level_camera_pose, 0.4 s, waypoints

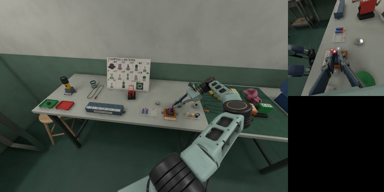R 238 605 579, -78 61 -14, -17 0 98, 13. Base. Camera 690, 0 66 75, 100 0 0
R559651395422561486483500598013 B500500500

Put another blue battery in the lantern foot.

R559653395422561486483500598000
